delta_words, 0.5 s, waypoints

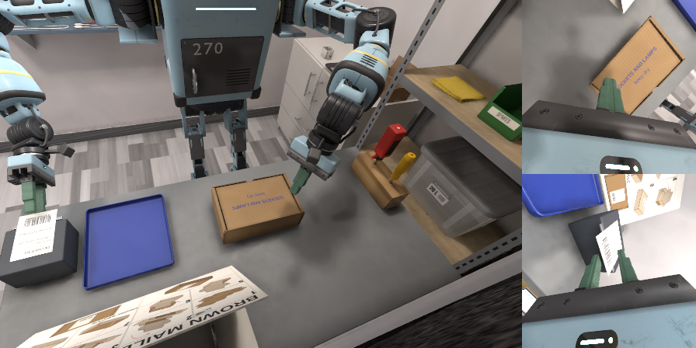R -470 587 329, 33 34 -88, 12 -94 -32, 30. L 148 509 389, -25 93 -28, -76 -1 65, 0. Base. Camera 673, 9 76 64, 99 -12 0

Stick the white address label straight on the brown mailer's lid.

R close 30 L right 0 tipaway 0 open 1 B500500500
